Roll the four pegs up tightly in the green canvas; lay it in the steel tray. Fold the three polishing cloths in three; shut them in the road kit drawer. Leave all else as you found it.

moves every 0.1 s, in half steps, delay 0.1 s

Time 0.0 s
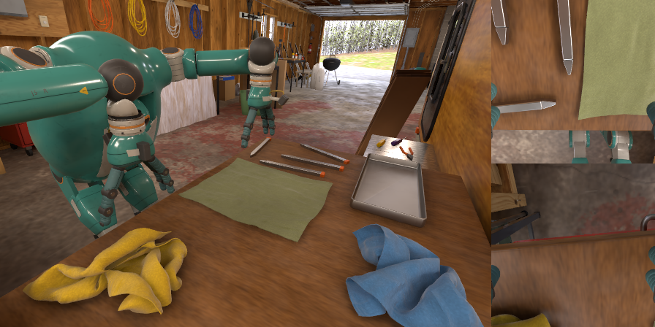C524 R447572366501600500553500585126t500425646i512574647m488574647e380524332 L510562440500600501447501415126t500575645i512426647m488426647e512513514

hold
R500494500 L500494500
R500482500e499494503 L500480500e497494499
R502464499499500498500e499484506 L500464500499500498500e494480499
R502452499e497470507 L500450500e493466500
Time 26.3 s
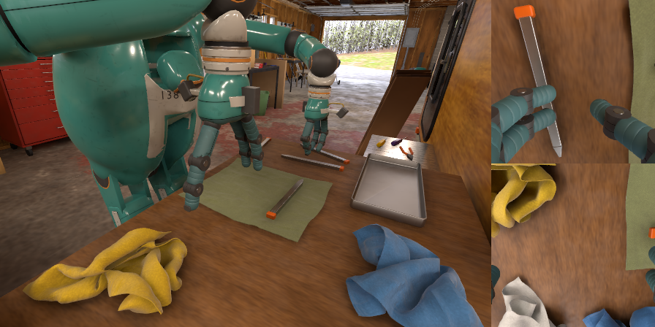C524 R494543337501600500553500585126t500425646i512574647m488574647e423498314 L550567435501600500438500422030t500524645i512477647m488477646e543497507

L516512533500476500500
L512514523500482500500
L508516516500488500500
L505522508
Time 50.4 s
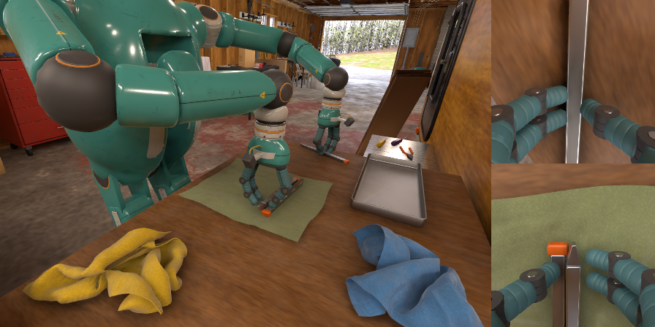C524 R512575374500600500414500551022t500480646i512519647m488519647e450514333 L568580462500600500419500441009t500514645i512488646m488488646e537497526

hold
R500498500t500505500i500496500m500496500
Ri500495500m500495500
Rt500505500i500495500m500495500
Rt500505500i500495500m500495500
Rt500505500i500495500m500495500
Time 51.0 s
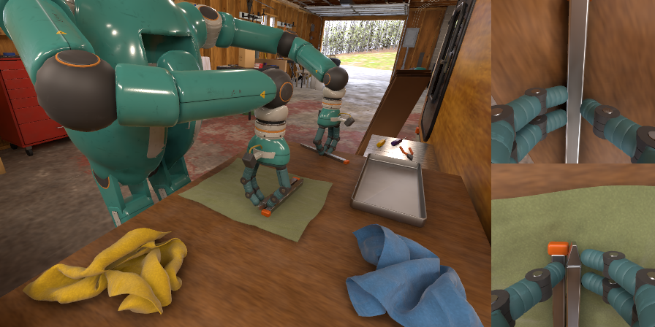C524 R512575374500600500414500551013t500485646i512514647m488514647e450514333 L568580462500600500419500441009t500514645i512488646m488488646e537497526

Rt500501500i500495500m500499500
Rt500503499i500498499m500497499
Rt500506497i500496498m500495498
Rt500510496i500494497m500493497
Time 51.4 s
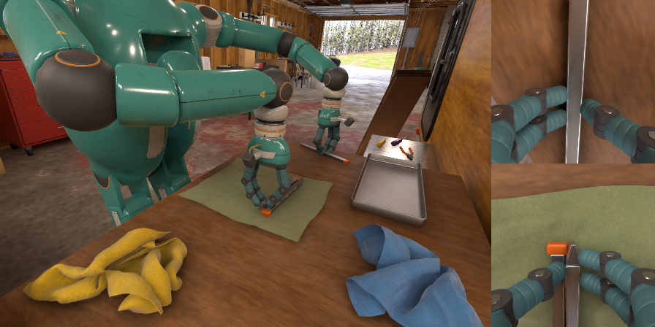C524 R512575374500600500414500551010t500486646i512513647m488513647e450514333 L568580462500600500419500441009t500514645i512488646m488488646e537497526

hold
Ri500493497m500492497
hold
Rt500509496
hold
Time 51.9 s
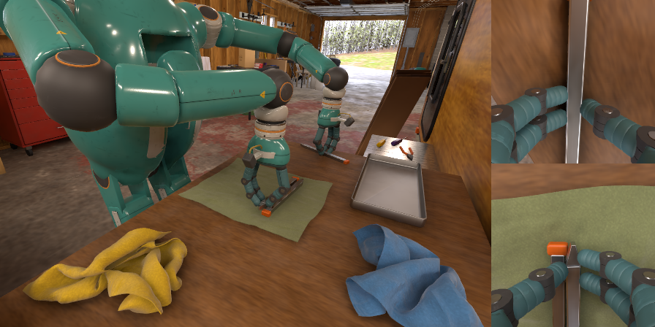C524 R512575374500600500414500551008t500487646i512512647m488513647e450514333 L568580462500600500419500441009t500514645i512488646m488488646e537497526

hold
R500496500
R498494501
R497496502
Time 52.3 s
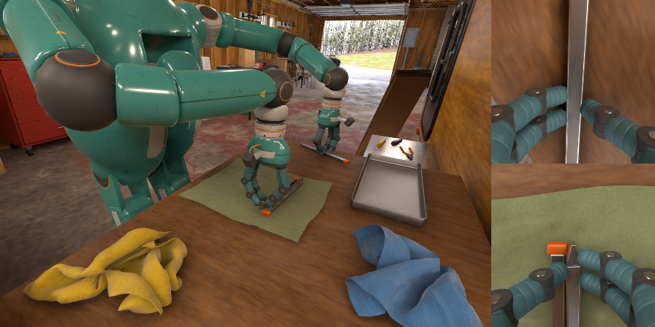C524 R512574374500600500414500551008t500487645i512512647m488513647e450514333 L568580462500600500419500441009t500514645i512488646m488488646e537497526

R495500503
hold
R497502502
R497502502t500502500i500498500
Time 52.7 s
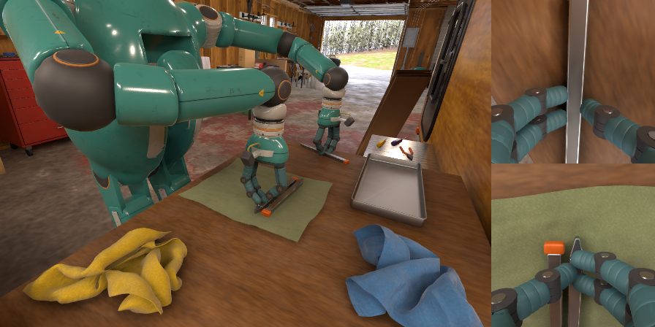C524 R512574375500600500414500551000t500495642i512506644m488506644e449514333 L568580462500600500419500441009t500514645i512488646m488488646e537497526

Rt500498503i500500502m500500502
R500502500
Rt500500503i500498502m500499502
R500498500t500491501i500508501m500508501
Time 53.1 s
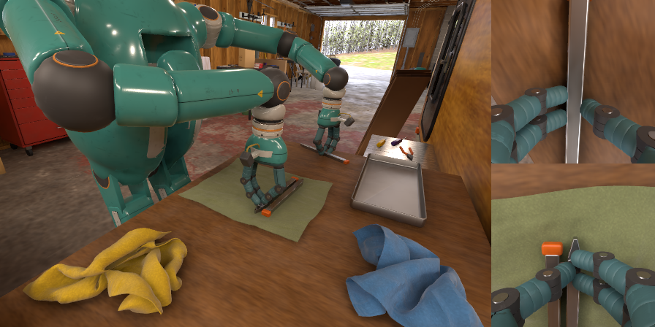C524 R511574375500600500414500551000t500493645i512506646m488506646e449514333 L568580462500600500419500441009t500514645i512488646m488488646e537497526

R503496501500502500500t500483500i500517500m500517500
R506498501t500476500i500522500m500522500
R508498502500504500500i500518500m500518500
R509498504500504500500i500511500m500511500
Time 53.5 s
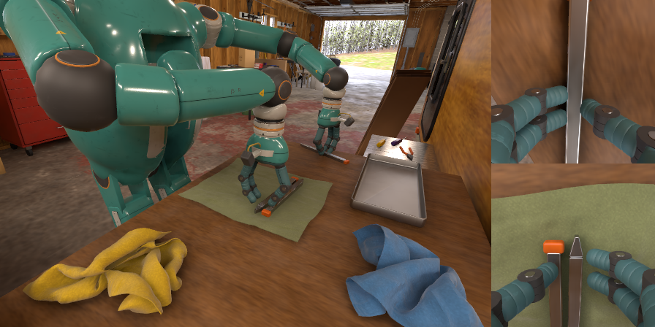C524 R512574375500600500415500552032t500474646i512523647m488523647e450514333 L568580462500600500419500441009t500514645i512488646m488488646e537497526

R510498505500504500500
R509498504500504500500
R509498504500504500500
R508500505
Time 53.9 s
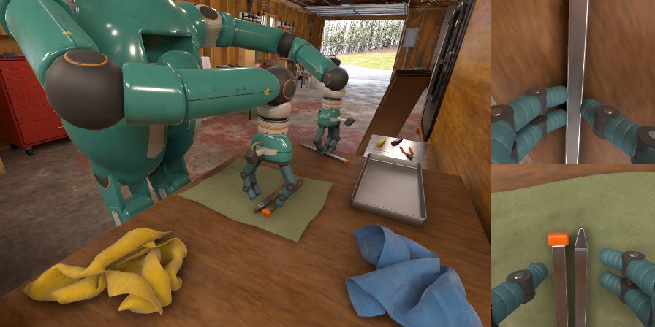C524 R514574376500600500416500555045t500468646i512530647m488531647e451514334 L568580462500600500419500441009t500514645i512488646m488488646e537497526

R505500504500502500500
R505500504
R506500506500502500500
R506502506
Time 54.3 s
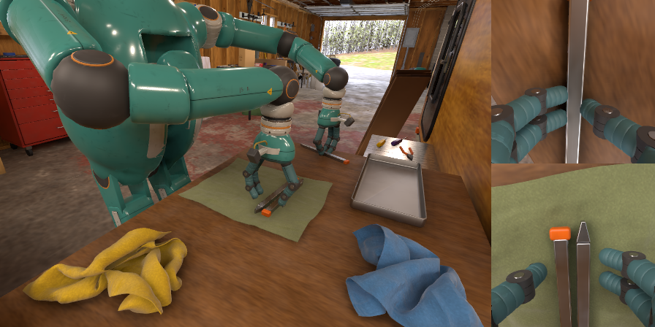C524 R515574377500600500417500556046t500468646i512531647m488531647e453514335 L568580462500600500419500441009t500514645i512488646m488488646e537497526

R505502504
R503502505500502500500
R502502503
R501504502
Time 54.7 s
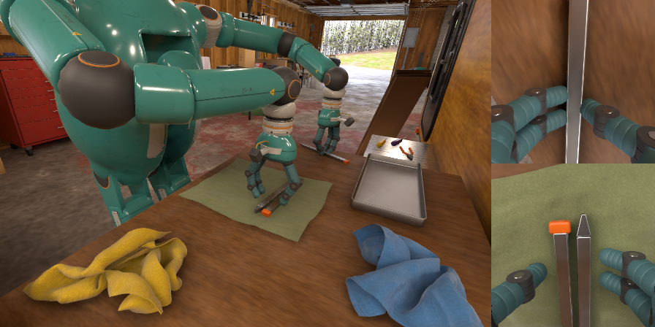C524 R516574378500600500418500557046t500468646i512531647m488531647e454514337 L568580462500600500419500441009t500514645i512488646m488488646e537497526

R501506502
R500508500
R500510500
R500512500
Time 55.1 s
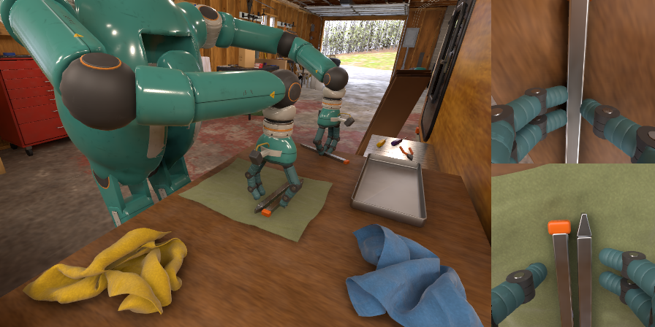C524 R516575378500600500418500557046t500468646i512531647m488531647e454515337 L568580462500600500419500441009t500514645i512488646m488488646e537497526

R500512500
R500508500
hold
hold
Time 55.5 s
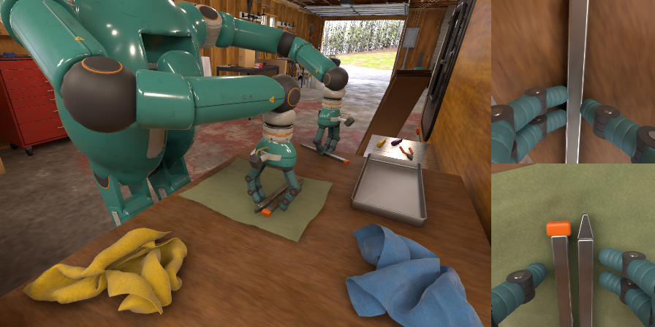C524 R517577378500600500418500557046t500468646i512531647m488531647e454516337 L568580462500600500419500441009t500514645i512488646m488488646e537497526

Rt500502500i500498500m500498500
Rt500510500i500490500m500490500
Rt500512500i500488500m500488500
Rt500503499i500497499m500497499
Rt500506498i500495499m500495499
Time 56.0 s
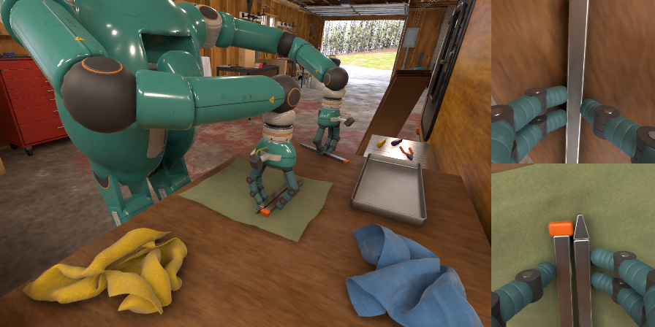C524 R516577378500600500418500557031t500476646i512523647m488524647e454516337 L568580462500600500419500441009t500514645i512488646m488488646e537497526

hold
Ri500496499m500496499
Ri500496499m500496499
hold
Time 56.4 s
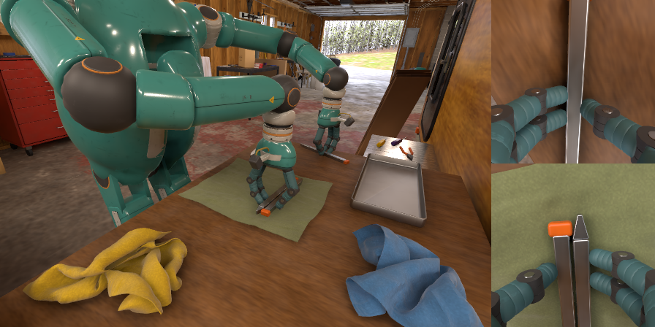C524 R516577378500600500418500557027t500478645i512522646m488522646e454516337 L568580462500600500419500441009t500514645i512488646m488488646e537497526

Rt500505499 L500500500
hold
hold
hold
hold
hold
hold
hold
hold
hold
hold
hold
hold
hold
hold
hold
hold
hold
hold
hold
hold
hold
hold
hold
hold
hold
hold
hold
hold
hold
hold
hold
hold
hold
hold
Rt500504499
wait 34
R502500499500498500500
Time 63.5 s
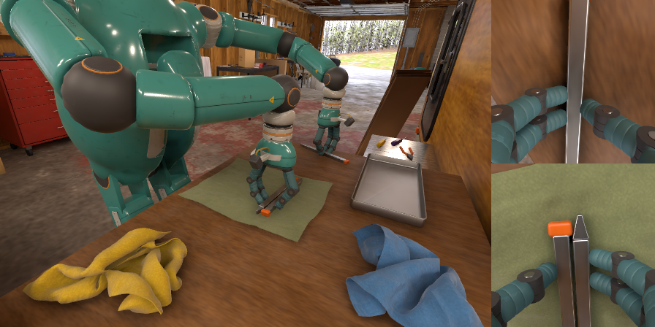C524 R516577378500600500418500557027t500478645i512521646m488522646e454516337 L568580462500600500419500441009t500514645i512488646m488488646e537497526

R503500498
R505500497500496500500
R505500497500494500500
R505500497499494498500
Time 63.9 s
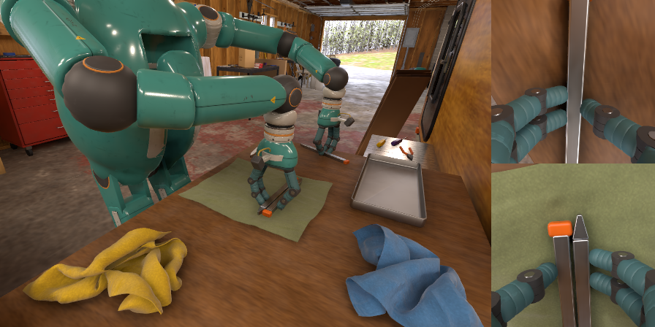C524 R517577378500600500417500556027t500478645i512521646m488522646e454516338 L568580462500600500419500441009t500514645i512488646m488488646e537497526

R505500497499494498500
R505500497500496500500
R503500498
R502500499500498500500
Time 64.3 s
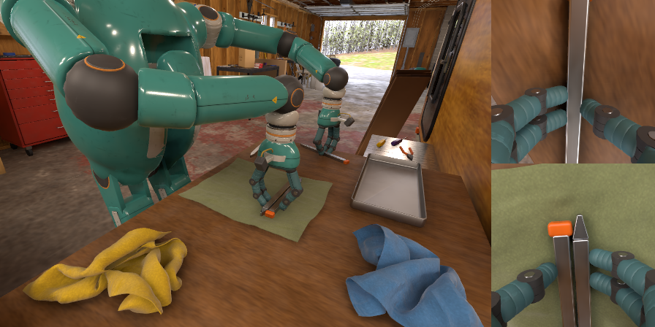C524 R518577377500600500415500552027t500478645i512521646m488522646e454515338 L568580462500600500419500441009t500514645i512488646m488488646e537497526

R502500499
hold
hold
hold
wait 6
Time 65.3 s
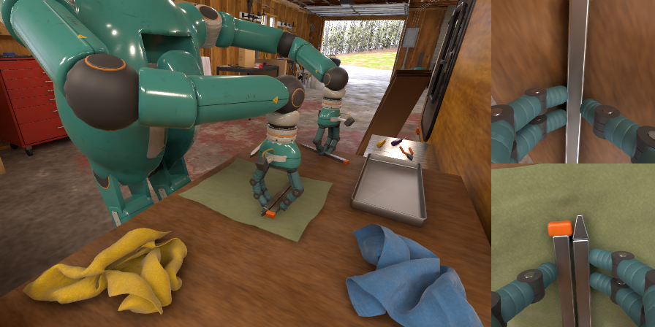C524 R518577377500600500414500552027t500478645i512521646m488522646e455515338 L568580462500600500419500441009t500514645i512488646m488488646e537497526

hold
Rt500503499i500498499m500497499
Rt500501500i500499500m500499500
Rt500499500i500501500m500501500
Rt500497500i500503500m500503500
Rt500496500i500504500m500504500
Rt500495500i500506500m500506500
